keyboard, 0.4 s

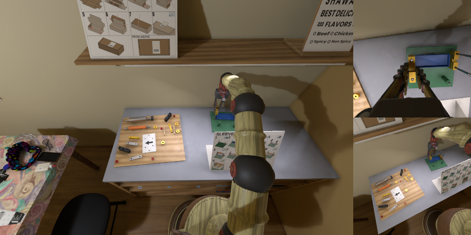R 328 793 715, 1 100 2, 100 -1 -7, 20. Base. Camera 932, 0 79 61, 100 0 0

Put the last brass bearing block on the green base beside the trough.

> a1 f38 x20
